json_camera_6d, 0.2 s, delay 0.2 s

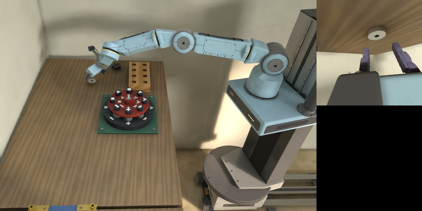R -316 -163 1434, -53 41 74, -51 54 -67, 49. Camera 880, 7 -76 -65
{"arm": {"position": [-0.316, -0.163, 1.434], "rotation": [0.673, 0.736, 0.076, -0.512, 0.537, -0.670], "gripper": 0.049}}

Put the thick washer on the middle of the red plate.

{"arm": {"position": [-0.317, -0.157, 1.441], "rotation": [0.673, 0.736, 0.075, -0.512, 0.537, -0.670], "gripper": 0.049}}
